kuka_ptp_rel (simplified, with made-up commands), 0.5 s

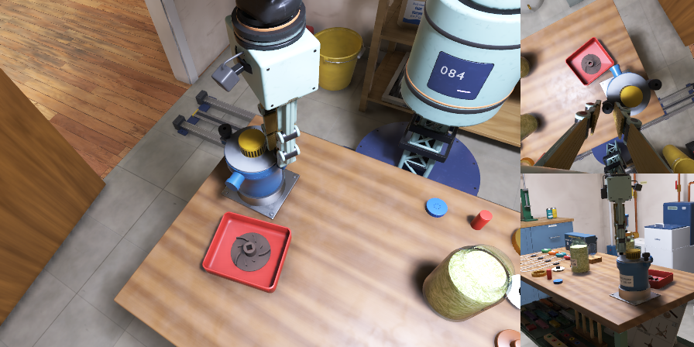R joints 21 32 120 0 29 -167, 631 -232 986, 0 0 -100, -56 -83 0, 33. Torso joints 157. Camera 955 -18 1481, -43 -36 -83, -51 85 -11

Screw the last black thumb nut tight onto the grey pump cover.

PTP_REL {A1 0.00, A2 0.00, A3 0.02, A4 -0.01, A5 -0.02, A6 -0.38}
GRIP(1.6)
